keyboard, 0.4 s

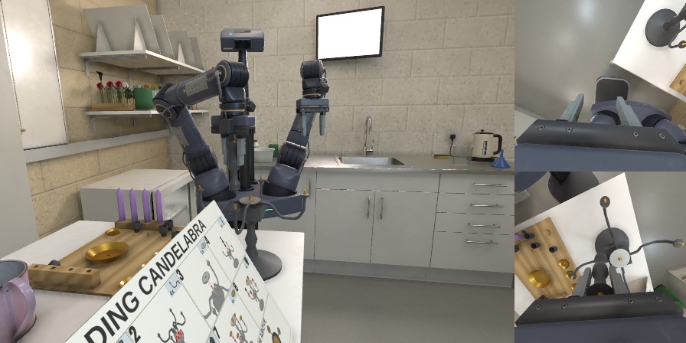R -66 136 810, -1 100 0, 90 1 -44, 33. L 203 86 1112, 2 99 -11, -97 0 -22, 60. Base. Camera 1330, 0 20 98, 100 1 0

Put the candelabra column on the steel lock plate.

R> d37 r15 s19 q26 x33
